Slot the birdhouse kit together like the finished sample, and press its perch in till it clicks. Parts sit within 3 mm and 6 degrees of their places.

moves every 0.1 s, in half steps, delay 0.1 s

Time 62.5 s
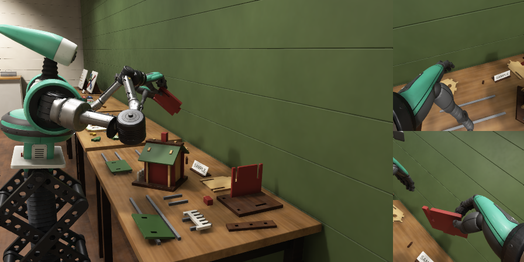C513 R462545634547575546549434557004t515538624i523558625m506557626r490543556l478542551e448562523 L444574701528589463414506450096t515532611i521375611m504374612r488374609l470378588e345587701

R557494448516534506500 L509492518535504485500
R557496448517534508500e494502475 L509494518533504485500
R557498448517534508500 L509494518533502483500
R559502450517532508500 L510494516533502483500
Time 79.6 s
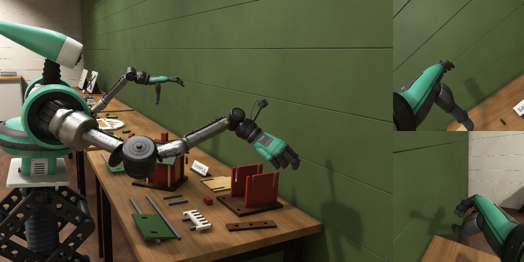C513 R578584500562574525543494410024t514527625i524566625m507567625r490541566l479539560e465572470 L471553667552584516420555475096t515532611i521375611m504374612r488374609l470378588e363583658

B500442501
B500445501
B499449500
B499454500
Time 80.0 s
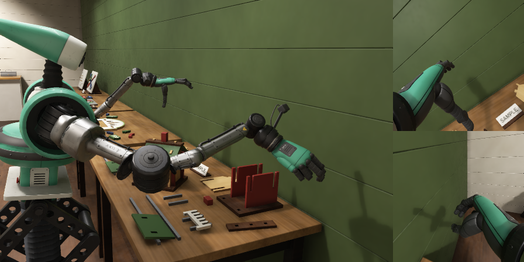C513 R589584477562574525543494410024t514527625i524566625m507567625r490541566l479539560e476572447 L482553644552584517420555475096t515532611i521375611m504374612r488374609l470378588e374583635

B499459500
B500466500
B500474500
R499498504500500500500 B500482500
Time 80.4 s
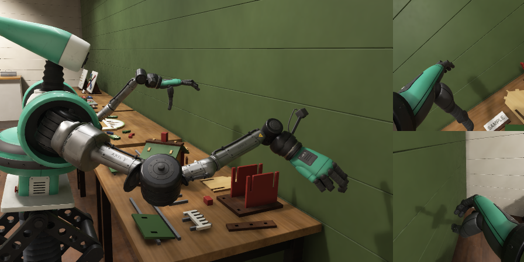C513 R597584460562574525543494410024t514527625i524566625m507567625r490541566l479539560e483572430 L489553627552584517420555475096t515532611i521375611m504374612r488374609l470378588e382583619

B500490500
hold
hold
hold
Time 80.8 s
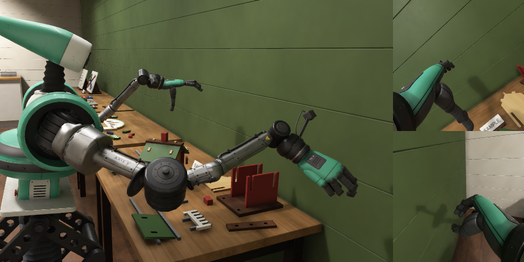C513 R599584455562574525543494410024t514527625i524566625m507567625r490541566l479539560e486572426 L492553622552584517420554475096t515532611i521375611m504374612r488374609l470378588e384583614

hold
hold
R483496515500496500500t501498499i500502500m500502500 L502512477500506502500t500499501i500501501m500502502r500502502l501503503
R463488534498492500500 L504526458501512506500t500497502i500499500m500501500r500504503l501503504
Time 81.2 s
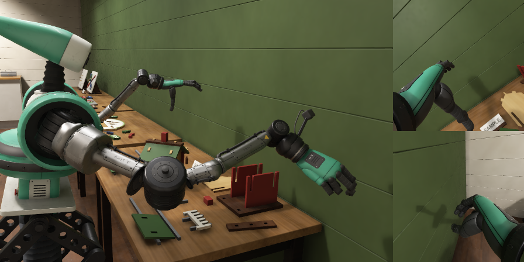C513 R599584456562574525543494410024t514527625i524566625m507567625r490541566l479539560e486572426 L492554623552584517420555475096t515532611i521375611m504374612r488374609l470378588e384583614

R450482548495482503500 L504540437504520509500t500495504i500502502m500502501r500504503
R444480554493470506500t500499500 L507548422505528511500t500497503i500504503m500504503
R442482554494464508500 L509552415505534511500t500498501i500503501m500502501
R445482551494464508500 L511554415505534513500t500502499i500502502m500501501
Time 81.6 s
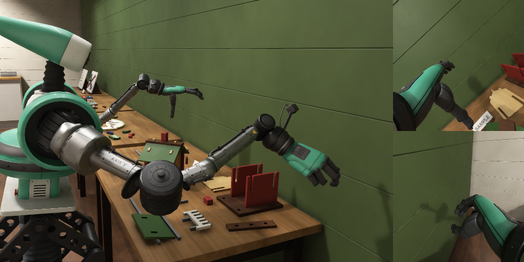C513 R589581466557576531555492417028t515525624i524568625m507569625r490541566l479539560e483573421 L493562610549587511414550488096t515528614i521377613m504376614r488378612l472383592e383585613

R447482551493464506500e489490472 L511552415505534513500t501500500i500501501
R449482550493462506500 L510552417505534513500t500493504i500505503m500502501
R450482548494462508500 L508552417505534513500t501500500i500501500m500500501
R452484547494464508500 L510552417505534513500t500495502i500503501m500503501
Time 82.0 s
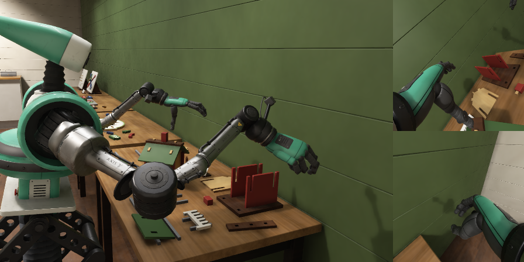C513 R576578477544580540575491435028t515525624i524568625m507569625r490541566l479539560e481572416 L495574591542591504410541513096t515527615i521380615m504378615r488378612l472383593e386588611

R454484545493464506500 L510552417505534513500t500503498i500497499m500500501
R456484546495464505500 L510554417505534513500
R456484546496464507500 L510554417505534513500i500498499
R454484547494464508500 L510554417505534513500
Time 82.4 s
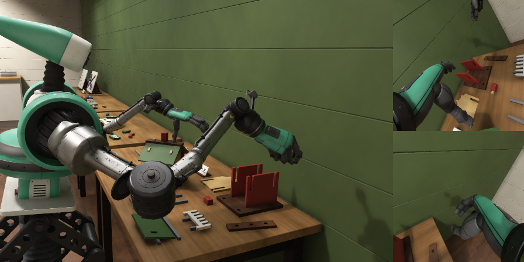C513 R566575487528584546590493458028t515525624i524568625m507569625r490541566l479539560e480571414 L497585573533594498413531538096t515526615i521379615m504379616r488378612l472383592e392590607

R454484545493464506500 L509554415505534513500
R456484544493464506500e508488506 L511556415505532513500
R456484544493464506500 L511558415505532513500
R456484546494464508500 L511558415505534513500
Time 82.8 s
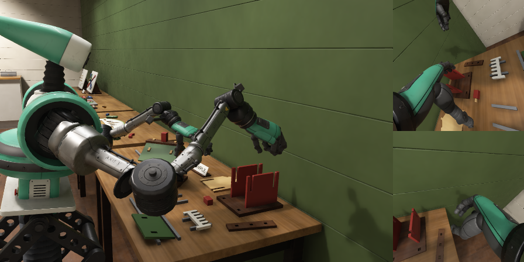C513 R555571497511588547599496484028t515525624i524568625m507569625r490541566l479539560e482569415 L499598554522597496423520560096t515527614i521379614m504378616r488378612l472383592e401593602

R456484546494464508500 L511558415505534513500
R458486546495464505500 L510558413505532513500
R458486544495464505500 L509560413505530511500
R458486544494464508500 L509562415503530512500
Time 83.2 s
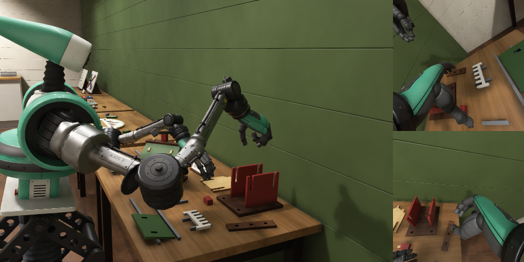C513 R545568507495590543599500511028t515525624i524568625m507569625r490541566l479539560e484568420 L501611535511599496439510578096t515527614i521379614m504378616r488378612l472383592e412594592

R460486543493466506500 L509562421502526510500
R461488541493468506500 L508560428504522507500
R469490533495474505500 L507550447503514503500
R479492522499482502500 L504538468
